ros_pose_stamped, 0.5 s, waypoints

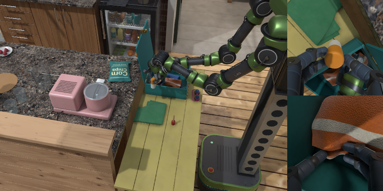R 653 -132 56, 28 0 -96, -88 -40 -25, 28, tips 0 -23 144, 12 22 146, -12 22 146. L 654 -12 214, 0 -1 -100, 74 -67 0, 24, tips 0 21 145, 12 -21 146, -12 -19 146. Base. Camera 441 1347 1472, 14 -68 -72, -98 -20 -1
right_pose: {position: {x: 0.6530, y: -0.1315, z: 0.0557}, orientation: {x: -0.829, y: 0.542, z: -0.117, w: 0.075}}
right_gripper: {position: 0.0280}
right_thumb: {thumb_x: 0.0000, thumb_y: -0.0232, thumb_z: 0.1439}
right_index: {index_x: 0.0115, index_y: 0.0217, index_z: 0.1458}
right_middle: {middle_x: -0.0115, middle_y: 0.0221, middle_z: 0.1459}
left_pose: {position: {x: 0.6537, y: -0.0119, z: 0.2143}, orientation: {x: 0.914, y: 0.406, z: -0.001, w: 0.002}}
left_gripper: {position: 0.0242}
left_thumb: {thumb_x: 0.0000, thumb_y: 0.0212, thumb_z: 0.1452}
left_index: {index_x: 0.0115, index_y: -0.0210, index_z: 0.1465}
left_middle: {middle_x: -0.0115, middle_y: -0.0192, middle_z: 0.1461}
base: {forward: 0.0000, left: 0.0000, turn_left: 0.000}

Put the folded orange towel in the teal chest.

right_pose: {position: {x: 0.6488, y: -0.1323, z: 0.0858}, orientation: {x: -0.830, y: 0.540, z: -0.118, w: 0.077}}
right_gripper: {position: 0.0391}
right_thumb: {thumb_x: 0.0000, thumb_y: -0.0311, thumb_z: 0.1459}
right_index: {index_x: 0.0115, index_y: 0.0296, index_z: 0.1469}
right_middle: {middle_x: -0.0115, middle_y: 0.0302, middle_z: 0.1467}
left_pose: {position: {x: 0.6537, y: -0.0121, z: 0.2144}, orientation: {x: 0.914, y: 0.406, z: -0.001, w: 0.002}}
left_gripper: {position: 0.0090}
left_thumb: {thumb_x: 0.0000, thumb_y: 0.0110, thumb_z: 0.1422}
left_index: {index_x: 0.0115, index_y: -0.0108, index_z: 0.1433}
left_middle: {middle_x: -0.0115, middle_y: -0.0119, middle_z: 0.1440}
base: {forward: 0.0000, left: -0.0001, turn_left: 0.000}
